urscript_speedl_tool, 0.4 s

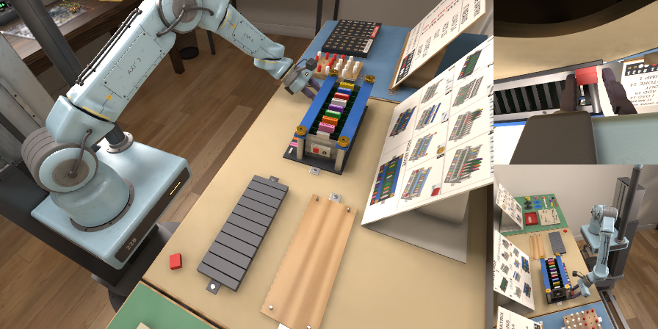R 154 542 712, 70 59 -39, 48 0 88, 36. Base. Camera 567, -9 76 65, 99 11 0

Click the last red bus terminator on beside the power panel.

speedl(in_tool([-0.006, -0.006, -0.038, 0.00, 0.00, 0.00]), a=5)
rq_move(127)
set_base([0.000, 0.000, 0.000])
